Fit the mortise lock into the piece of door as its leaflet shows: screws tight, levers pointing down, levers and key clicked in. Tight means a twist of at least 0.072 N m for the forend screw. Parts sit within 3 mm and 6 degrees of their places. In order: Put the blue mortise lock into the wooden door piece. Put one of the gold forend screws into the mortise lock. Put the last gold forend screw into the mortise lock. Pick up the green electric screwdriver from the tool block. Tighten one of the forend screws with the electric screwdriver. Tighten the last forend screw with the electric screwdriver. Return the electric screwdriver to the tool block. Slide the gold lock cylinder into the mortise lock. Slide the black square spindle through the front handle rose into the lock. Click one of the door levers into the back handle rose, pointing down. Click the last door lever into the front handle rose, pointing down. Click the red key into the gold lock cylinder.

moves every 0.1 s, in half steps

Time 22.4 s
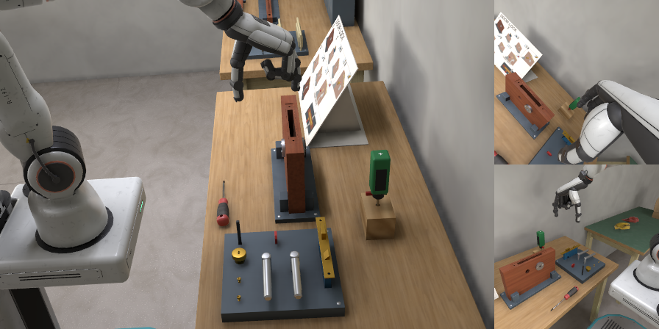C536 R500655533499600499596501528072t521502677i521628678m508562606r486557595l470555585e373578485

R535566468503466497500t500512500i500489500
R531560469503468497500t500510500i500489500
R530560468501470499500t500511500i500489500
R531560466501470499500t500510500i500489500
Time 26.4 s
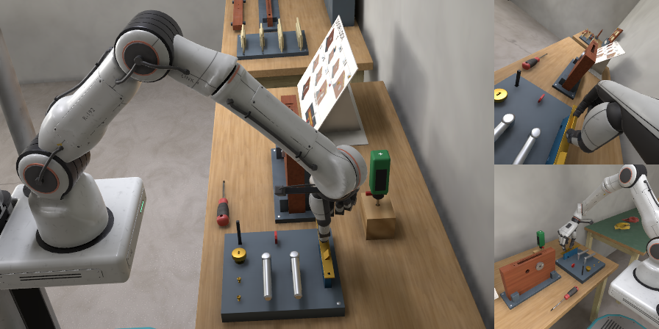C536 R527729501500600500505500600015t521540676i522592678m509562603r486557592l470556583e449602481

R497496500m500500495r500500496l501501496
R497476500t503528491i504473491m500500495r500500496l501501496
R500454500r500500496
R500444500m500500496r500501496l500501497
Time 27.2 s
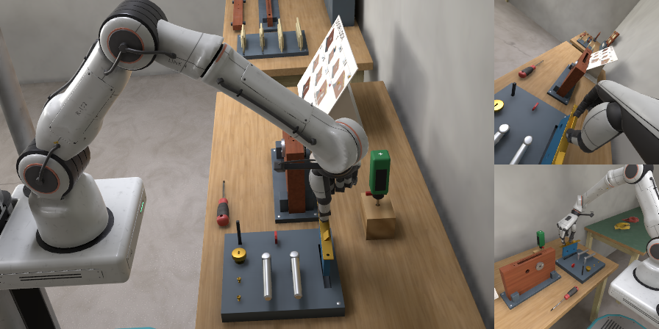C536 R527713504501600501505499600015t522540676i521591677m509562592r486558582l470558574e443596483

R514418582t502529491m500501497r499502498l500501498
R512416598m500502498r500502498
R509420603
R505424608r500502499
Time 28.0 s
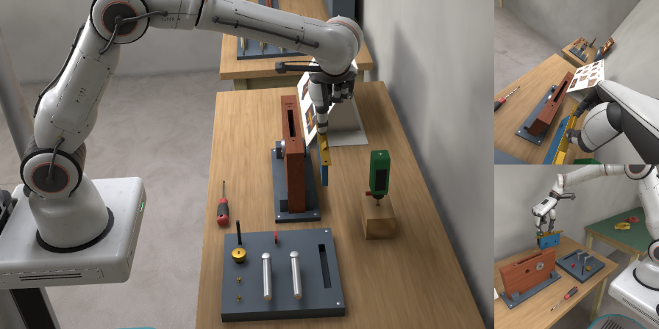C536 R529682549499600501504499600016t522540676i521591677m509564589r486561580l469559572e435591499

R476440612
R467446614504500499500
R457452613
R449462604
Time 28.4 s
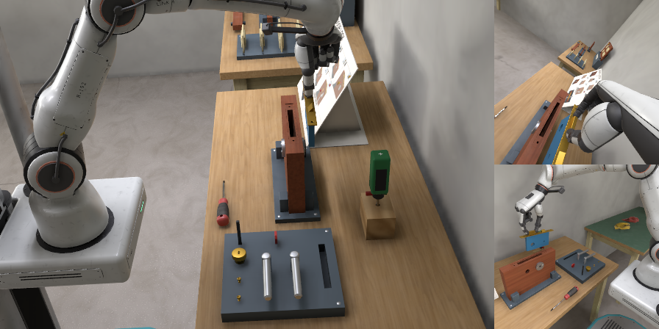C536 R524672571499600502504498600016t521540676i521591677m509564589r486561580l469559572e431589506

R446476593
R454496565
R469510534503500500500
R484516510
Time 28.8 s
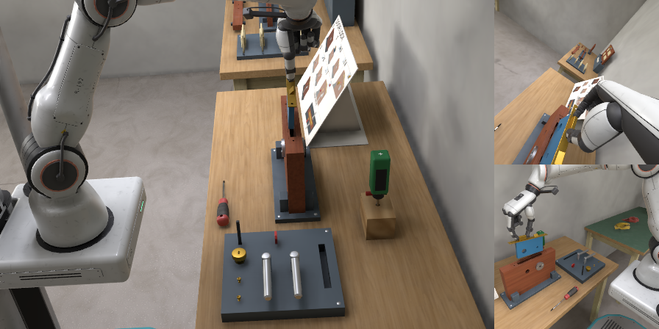C536 R514670590500600503504498600016t522540676i521591677m509564589r486561580l469559572e427588510

R494514500
R499506496
hold
hold
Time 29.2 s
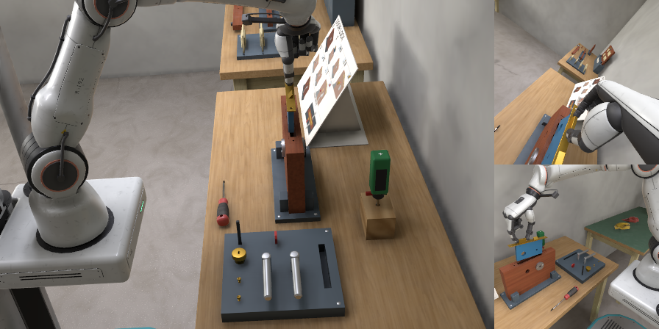C536 R513673590500600504504496600016t522540676i521591677m509564589r486561580l469559572e427588510

hold
hold
hold
hold
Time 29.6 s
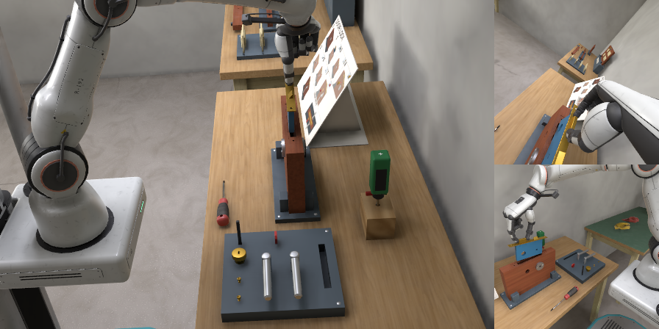C536 R513673590500600504504496600016t522540676i521591677m509564589r486561580l469559572e427588510

hold
hold
R497498497499500499500
R497502497497498497500
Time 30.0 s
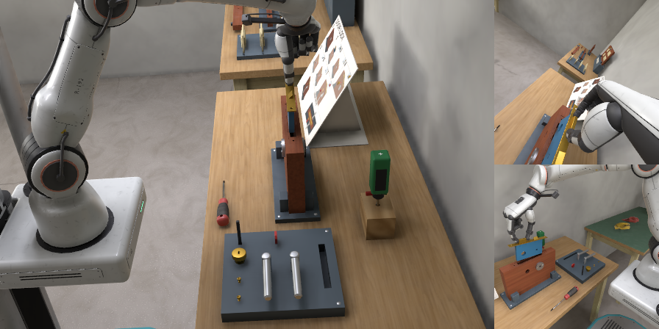C536 R513673590500600504504496600016t522540676i521591677m509564589r486561580l469559572e427588510

R497504500
R496504501496498499500
R497506500
R497506497
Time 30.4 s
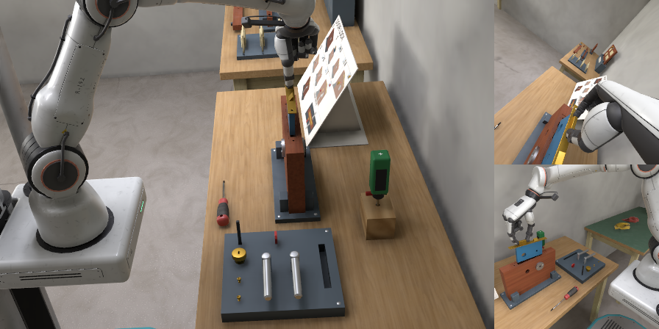C536 R513675590501600502503498600016t522540676i521591677m509564589r486561580l469559572e427588511

R497506497
R499504496
R499500493t501529490
R497500489
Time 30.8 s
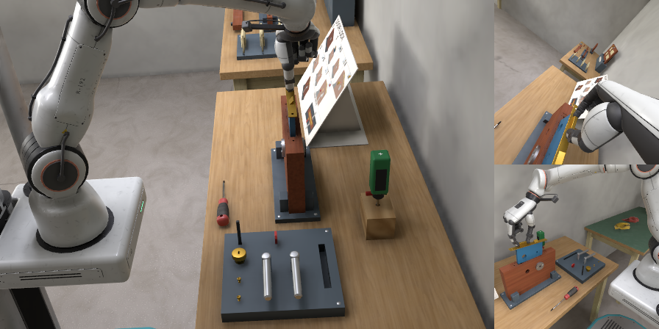C536 R513677590501600502503498600016t521540676i521591677m509564589r486561580l469559572e427588511

R496500490
R497502494
R499504499496500499500
R499506501494500500500
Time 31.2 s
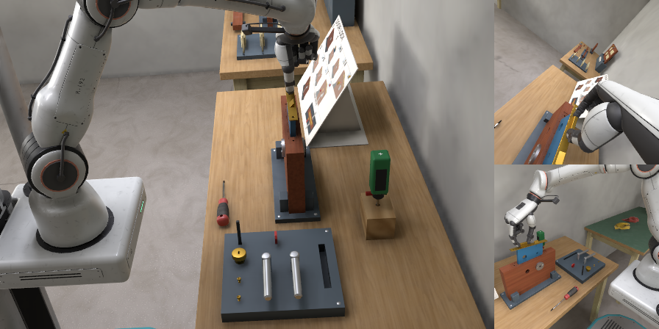C536 R513679589501600502503498600016t521540676i521591677m509564589r486561580l469559572e427588510

R497504503494500500500
R497502503494500500500
hold
hold
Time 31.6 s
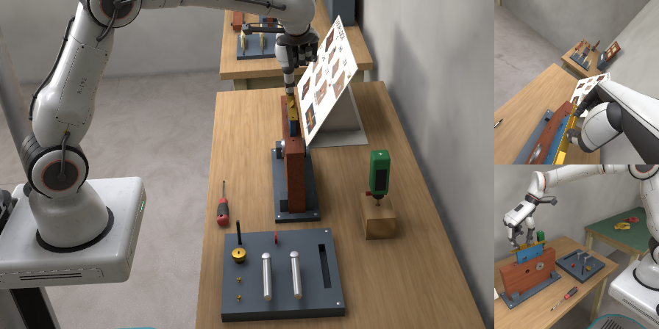C536 R513680590501600499503501600016t521541676i521591677m509564589r486561580l469559572e428589512

hold
R497514503494498500500
R496534507492498500500
R497550506492500500500
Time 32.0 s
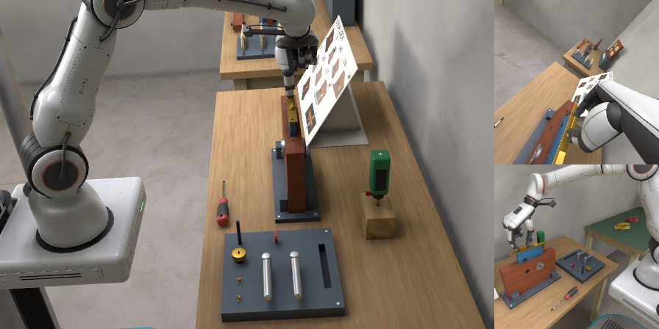C536 R513684591501600496502504600016t521541676i521592677m509564589r486561580l469559572e430590513

R497552500496500499500
R497550497
R497546497499500499500
R497536497
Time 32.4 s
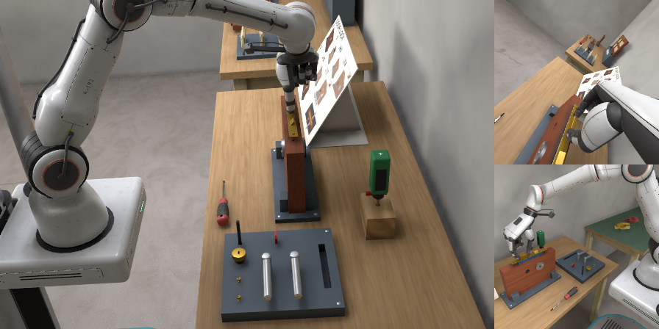C536 R513696592501600494503505600016t521541676i521592677m509564589r486561580l469559572e433592515

R497524497
R497510497
hold
hold
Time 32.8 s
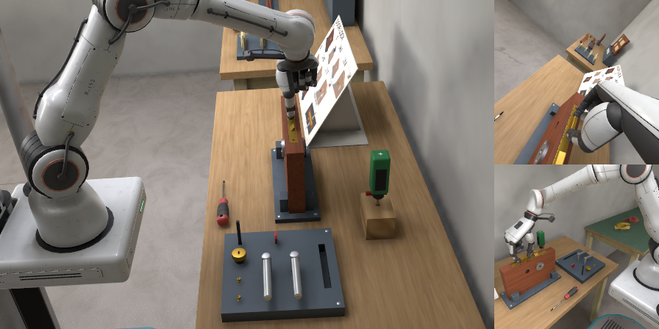C536 R513699592502600495503505600016t521540676i521592677m509564589r486561580l469559572e433593516

R497504497t501515496i502487496
R497502497t500501500i500500501
Rt500499500i500501500
Rt500499500i500501500
Rt500498500i500501500
R497496497t500498500i500502500
R497474494t500494500i500507500m500497504r500499502l500500503
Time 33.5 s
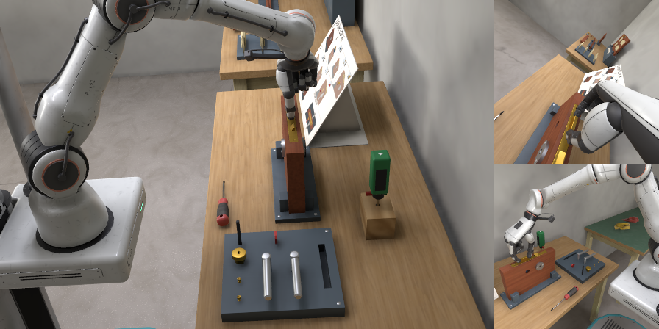C536 R513699591502600494503506600020t521537676i521594678m509564589r486561580l469559572e433593516

R494454489i500508500m500497510r500497509l500499505
R489458474t500497500i500505500m500498512r500499507l501496506
R485480462i500500501r500499504l501497507
R490494470m499501507r500500503l500500504
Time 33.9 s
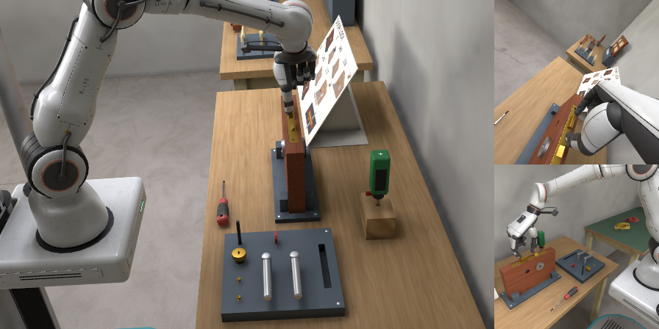C536 R512692587502600494503506600027t521533676i521601678m509561601r486559587l469556579e429590512

Rm499500503l500501504
R497498500m500501503r500500503l501500503
Rr500500503l501499503
hold
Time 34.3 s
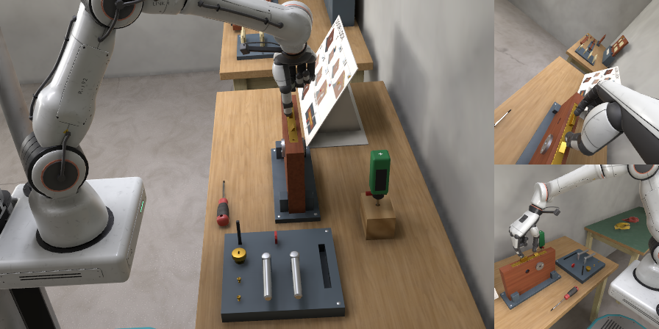C536 R511692586501600494503506600027t521533676i521600679m509562605r486558591l470556584e429589512

Rr500499502
Rt501498501i500502500
Rt500488502i499514502
Rt500472503i499528502
Rt500462500i500539499r500500501
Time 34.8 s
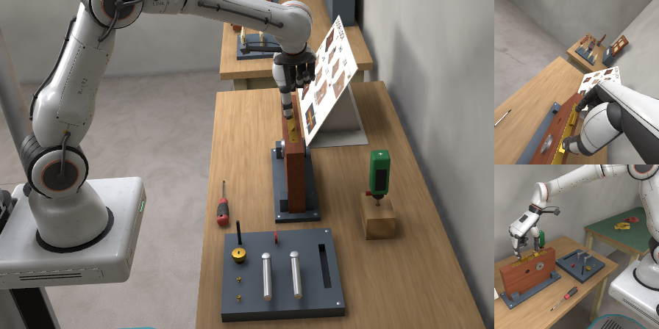C536 R511692586501600494503506600047t521520679i521615681m509562605r486557593l470556585e429589512

Rt501466497i501533496
Rt501478496i501519496
hold
Rt500496499i500502499
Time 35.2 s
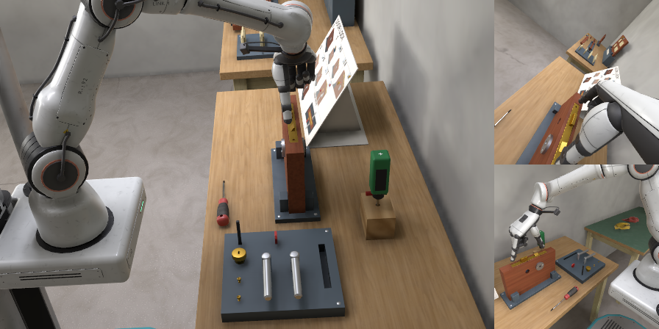C536 R511692586501600494503506600098t522485676i521647677m509562605r486557594l470556585e429589512

hold
R497498489500508500500t500507501i500495501
R496498476499524499500t500513501i500491500
R495496455496540499500t500515501i500491500
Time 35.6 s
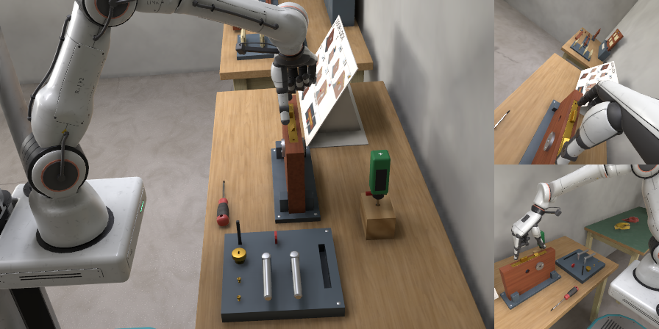C536 R511692582501600493515507599085t522492676i521636679m509562605r486557594l470556585e427588511

R493494436493554496500i500493499
R492494424492560494500i500492499
R490496422490560496500i500490499
R492498426492554497500t500500498i500489500
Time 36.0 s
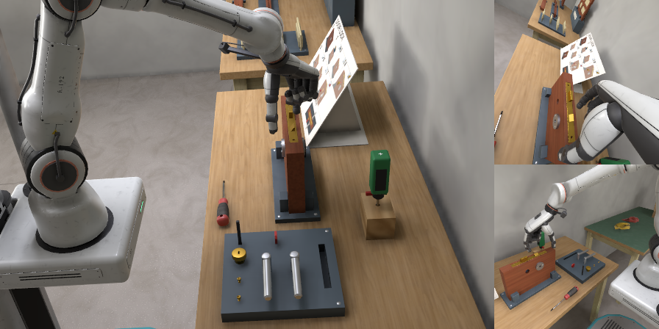C536 R509692567498599488555511582071t522501677i522624678m509562605r486557594l470556585e414581504

R490498431492550497500t500507499i500488500
R490500433492546497500t500512500i500487494
R490502436490544496500t500512500i500488489
R489504438490544496500t499512500i501488481
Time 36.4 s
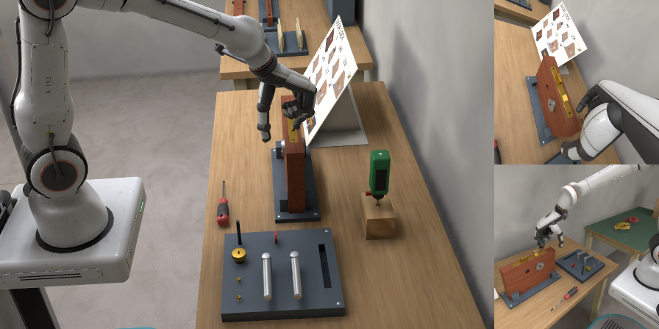C536 R507693552495599485581513557050t522513677i522607669m509562605r486557594l470556585e405578499

R489504438492544497500t500511497i502489485
R488506436490544499500t500510491i502490490
R486508432490548499500t501511483i502491497
R483510426489552497500t501509481i501494499
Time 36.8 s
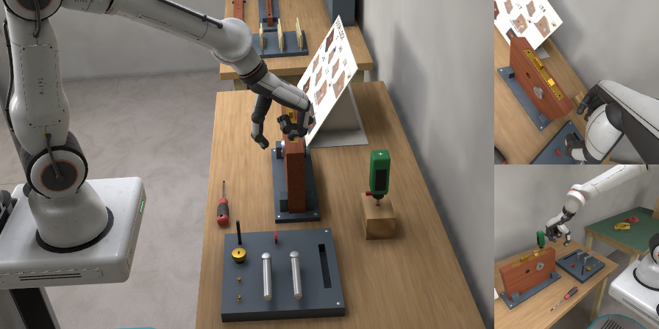C536 R504694539490598484596514525028t523528664i524594656m509562605r486557594l470556585e399577496

R481516421487558499500t501510487i500495500
R478520418486562497500t501510494i500495500
R476524416486564497500t501509498
R475526418486566497500t501507499i500496500
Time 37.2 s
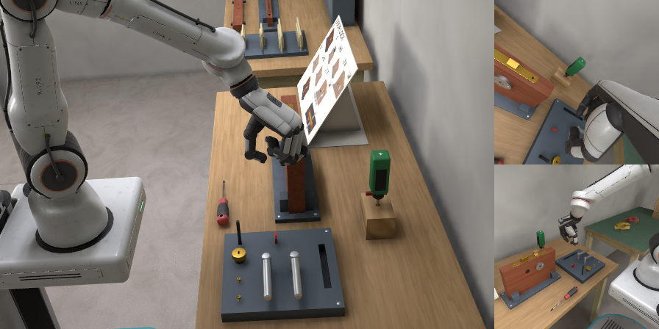C536 R499699521484597484597512478014t524540654i525589656m509562605r486557594l470556585e397577496

R473530419486568497500i500498500
R471534422486568497500
R469538426487566499500t500502500
R468542431487566499500t500503500
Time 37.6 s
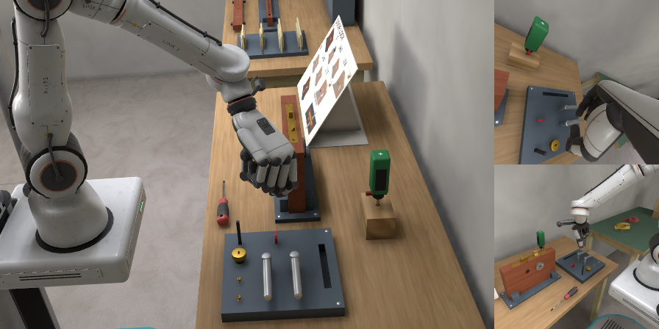C536 R494705507479597486578508438011t524543654i525588657m509562605r486557594l470556585e403578498

R465544433487568499500t500499500
R465546436487568499500t501502499i501496498m500500499r500500499l500500499
R463548440487568499500t500502500i500499500m500500501r499500500l501500500
R462552445487568499500i500498499m499500500l500500499
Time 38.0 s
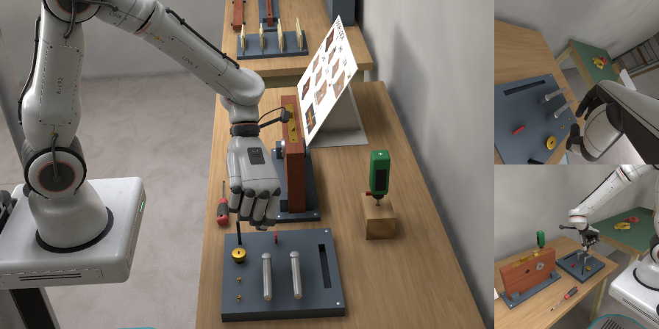C536 R486716494475596492537502407007t525545654i525585656m509562604r486557593l470556584e415581501

R462554450489566500500t500506498i500495498m500500496r500500496l500500497
R463556457490566499500t500501501i500501501m500500501r500500501l500500501
R463558463490566499500m500500502l501500501
R466558469490566499500
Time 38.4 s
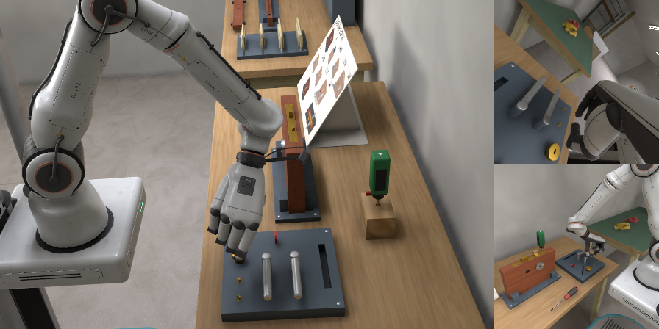C536 R477729485474597499482494402005t524547655i525586657m509562605r486557594l470556584e430588502

R472558474490566499500
R480550483493554499500t500499500
R489542491496534499500
R494530497497516500500
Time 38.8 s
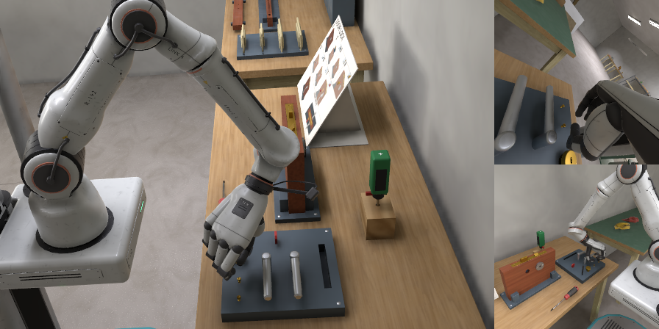C536 R474740482476597503449490415006t524546655i525587657m509562606r486557594l470556585e442596501

R497522500
R499512499
R499504499501500499500
hold
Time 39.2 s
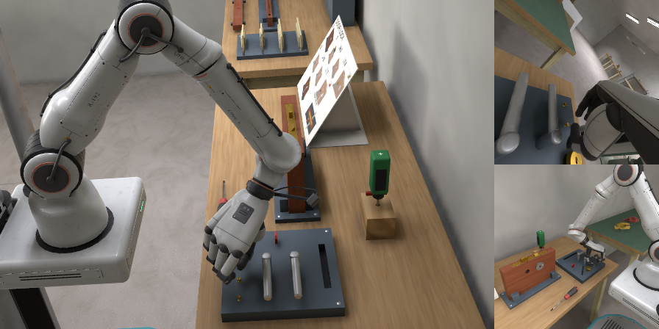C536 R474743482476597503448490415007t524546655i525587657m509562606r486557594l470556585e445598501

hold
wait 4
R499500501
hold
hold
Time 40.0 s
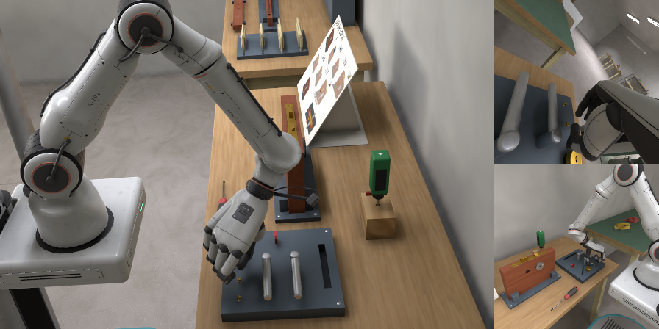C536 R474743482476597503448490415007t524546655i525587657m509562606r486557594l470556585e445598501

hold
R501516501
R506534503t500503500i500497500
R504538501t500505500i500494500
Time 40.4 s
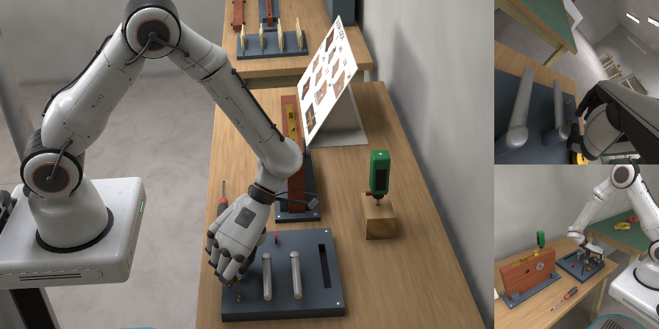C536 R475748483475597503448490415005t524548655i525586657m509562606r486557594l470556585e448601502

R500528500500500500500t500505500
Rt500504500i501494500
R499502499t500503500i501494500
R499500499i501494499
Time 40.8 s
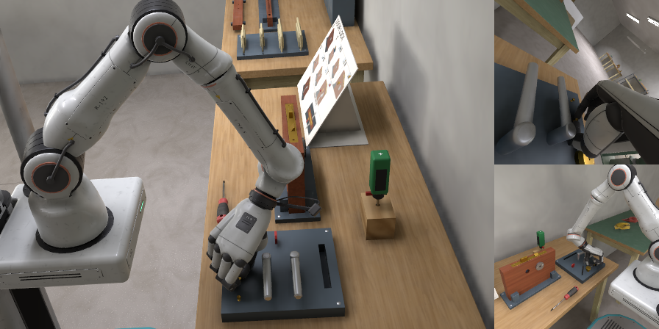C536 R475750483475597503448489415000t524552655i526580657m509562606r486557594l470556585e450603502

Rt500499500i500498499
Rt500501498i500497498m500500497r500500497l500500498
Ri500498498m500499495r500500496l500500496
Rt501503499i501497499r500500496
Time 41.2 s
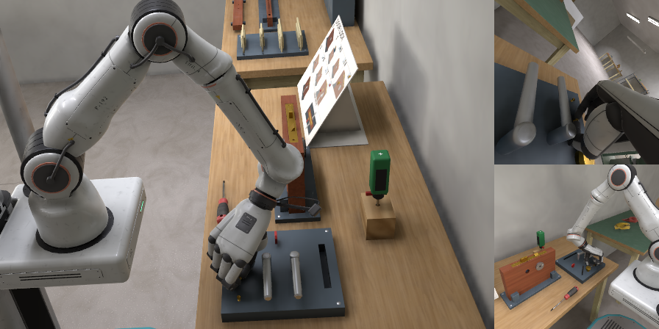C536 R475750483475597503448490415000t524552654i526578656m509562602r486557591l470556582e450603502

R499496499m500500495r500500496l501501496
R500486500i500498500m500500496r500500496l501501497
R500474500i500498499m500501496r500501497l500501497
R497470500t500502499r500502498
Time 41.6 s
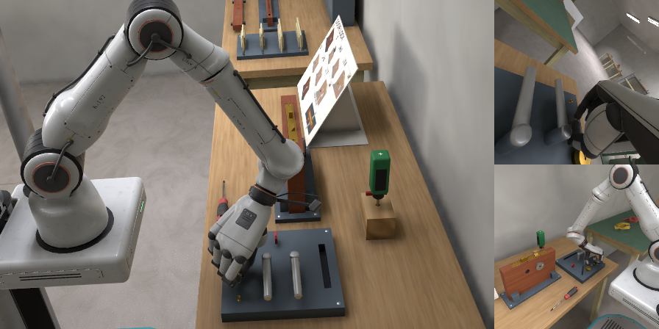C536 R475747483475597503448490415000t525552654i526578657m509562597r486557587l470557578e449601502

R499472501500498500500
R504466518501488501500
R510454541503478500500
R520442571506466497500
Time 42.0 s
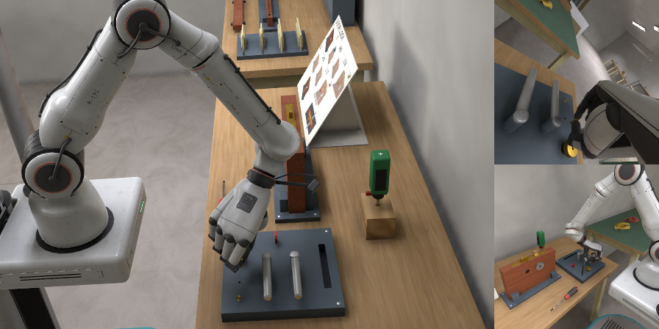C536 R477740487475597502456491411000t524552654i526578657m509562596r486559586l469557577e443597504

R528434593506456497500
R534432608507454499500
R533434610506456500500
R535438612504458499500i500497499
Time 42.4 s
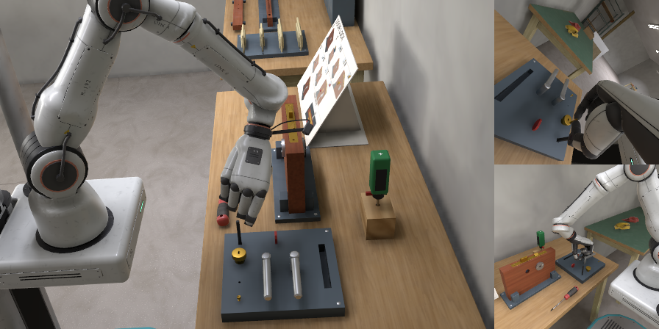C536 R485724512477597497492495400000t524552654i526578657m509562596r486559586l469557577e432591512

R533440613504460499500t500503499m500500499r500500499
R533440613506460500500r500500498l501500499
R535440615503460500500m500500498
R536444616503462500500t501503499
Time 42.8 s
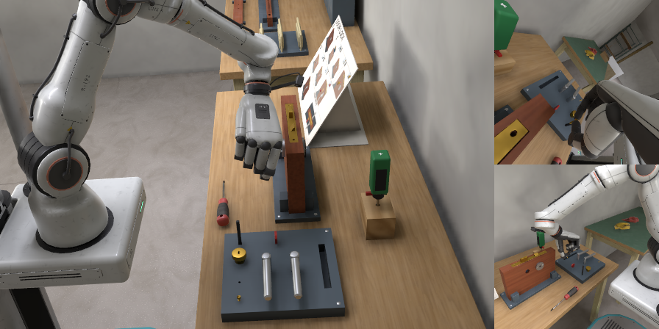C536 R492711537479597491522496402000t524552654i526578657m509562595r486559584l470557577e427591520

R533446616503462500500
R535446615501462499500
R535448618503462497500
R536452619503462497500
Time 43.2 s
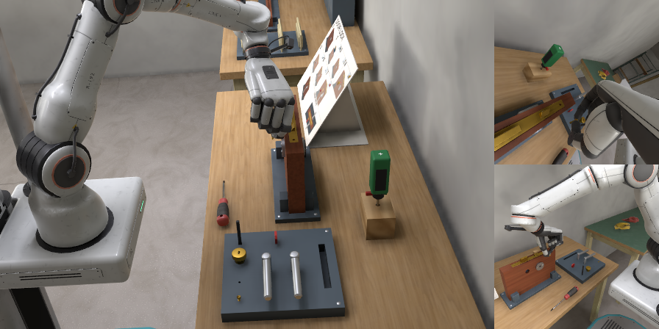C536 R500699563482597486548496413000t525552654i526578657m509562594r486559584l470557576e425594529

R536456619500460497500
R536460622500458497500
R535468623499456496500
R535484620499454496500
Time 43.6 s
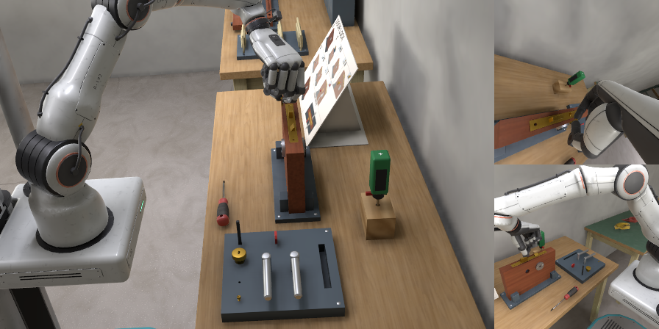C536 R508691589489597479573493432000t525552654i526578657m509562594r486559584l470557576e426602540

R529506609497454494500
R521526572500462494500
R510538535501474496500
R503534508503486497500
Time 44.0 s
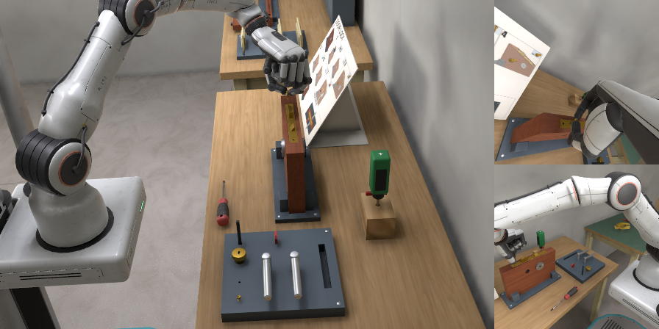C536 R512697602497597474587490452000t525552654i526578657m509562594r486559584l470557576e426609548

R500524500
hold
Rt500502499m500500501
R500498497r499500500
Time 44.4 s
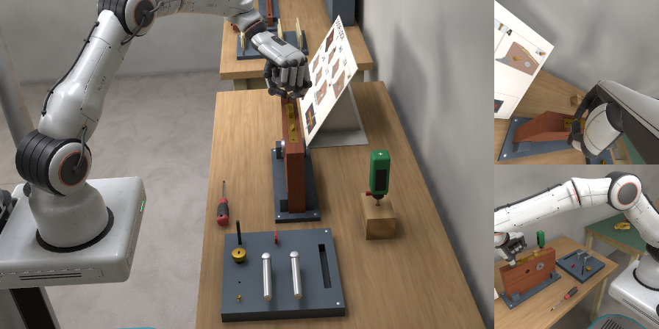C536 R512699603497597475588490453000t525552654i526578657m509562594r486559584l470557576e426609548

Rm500500502r499500501l500500501
hold
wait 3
R499498496
hold
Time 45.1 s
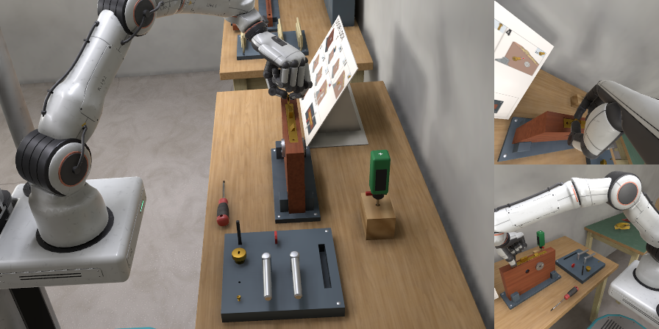C536 R512699602498597475588490453000t524552654i526578657m509562596r485559585l469557577e426609548

hold
hold
R499498499503500497500
R499500501504500496500
R499502501504500496500
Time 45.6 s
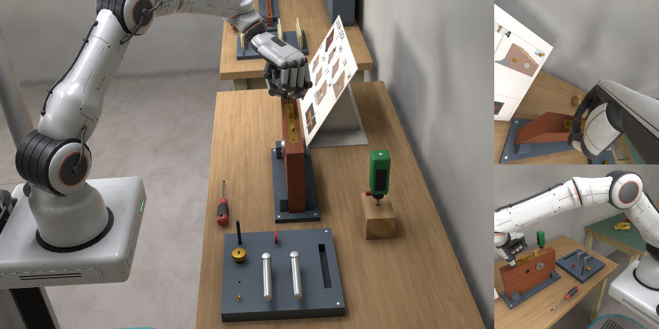C536 R513700603499597477588490453000t524552654i526578657m509562596r485559585l469557577e426608547

R499502501
R499502499
R497504497
R497506494
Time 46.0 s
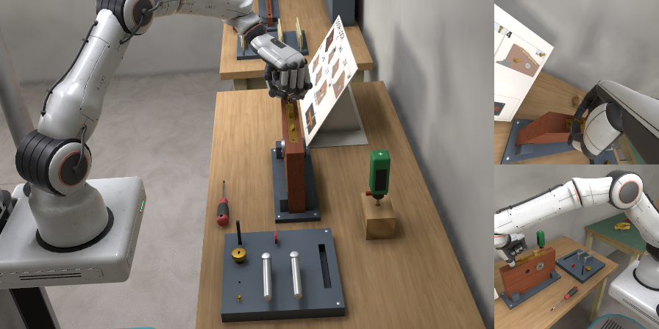C536 R513701603500598478587489453000t524552654i526578657m509562596r485559585l469557577e426608547

R499504493
R500504494
R499504499
hold
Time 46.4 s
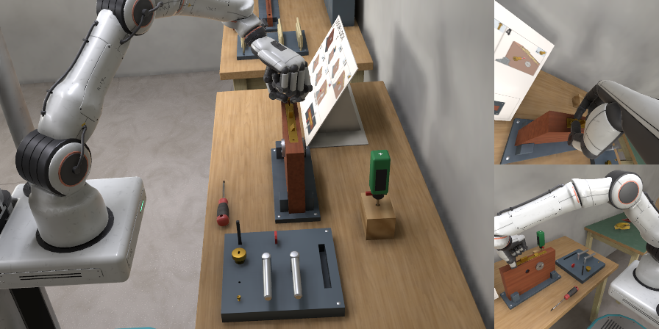C536 R513703603500598478587489453000t524552654i526578657m509562596r485559585l469557577e426608547

hold
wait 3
R499504499
R499510499i500498499
Rt500501500i500499500
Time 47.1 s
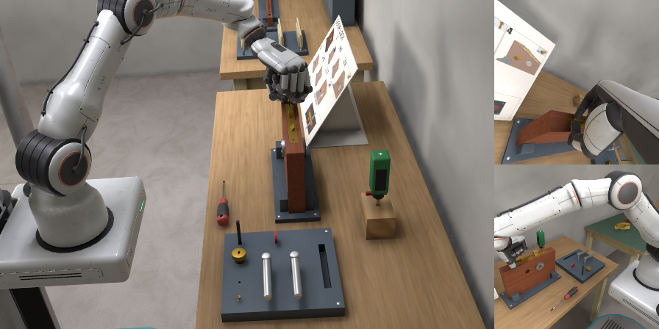C536 R513704603500598478587489453000t524552654i526578657m509562596r485559585l469557577e426609548

Rt500499500i500501500
R497494497t500498500i500501500
Rt500498500i500502500
Rt500497500i500503500
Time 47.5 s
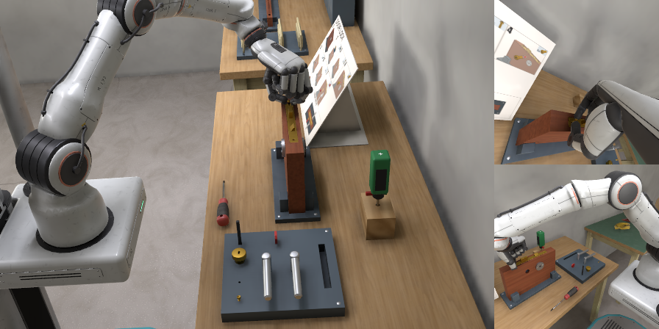C536 R513704603500598478587489453000t524550655i526580658m509562596r485559585l469557577e426609548

R499496499t500495500i499507499m500500501r500500501l500500501
R499484499t500496500i499507499m500499504r500500503l500500502
R497468494t500498500m500498505
R494458480500506500500i500501500m500499505r500500503l501500502
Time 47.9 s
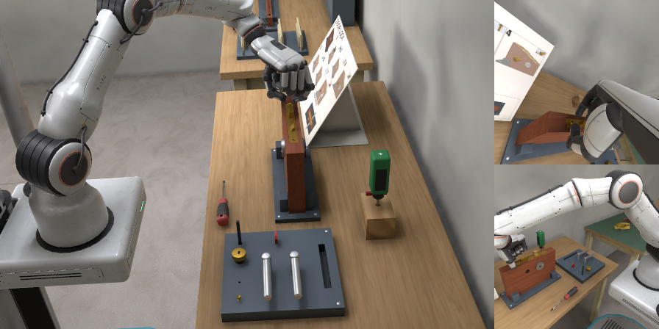C536 R513701603500598478587489453007t524546655i525587657m509561600r486558588l469557579e426608547

R487460459500516500500r500500503l501500502
R476476425500528500500m500501503r500500503l501500502
R466494392499538501500m499501503r500500503l500500502
R461508375499540501500l500500502
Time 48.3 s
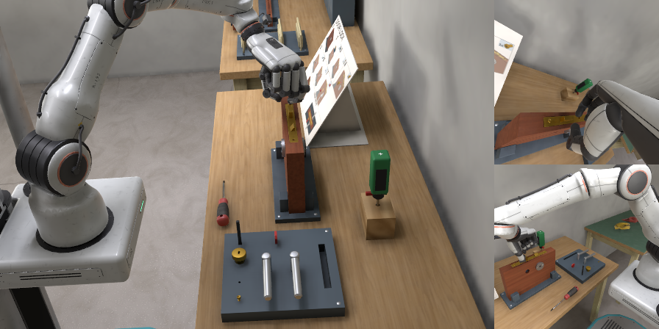C536 R508696588496598479577489437007t524546655i525587657m509561604r486558591l469557582e424601540

R462516374499538501500r500499502
R462524374497538503500l501499501
R462528374497536503500r500499501l501499501
R462532374497534503500l501499501
